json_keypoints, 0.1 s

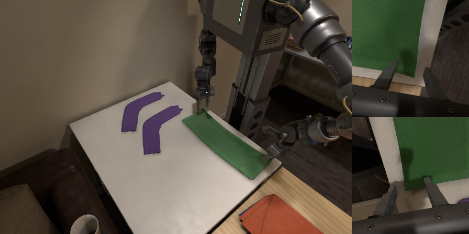R 169 -44 843, -1 14 -99, 97 23 3, 55. L 68 380 842, 2 -21 -98, -97 -22 3, 54. Base. Camera 702 740 1627, -31 -67 -68, -91 42 0
{"right": {"points": [169.7, -60.7, 961.4, 132.6, -52.3, 841.6, 205.1, -35.1, 843.6]}, "left": {"points": [65.5, 405.0, 959.2, 31.3, 371.5, 843.1, 103.7, 388.0, 840.8]}, "base": [0.0, 0.0, 0.000]}

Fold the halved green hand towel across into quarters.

{"right": {"points": [193.2, -64.9, 982.1, 150.6, -51.3, 864.7, 223.7, -36.4, 863.6]}, "left": {"points": [82.2, 408.6, 979.3, 46.0, 377.4, 863.1, 119.4, 389.0, 860.9]}}
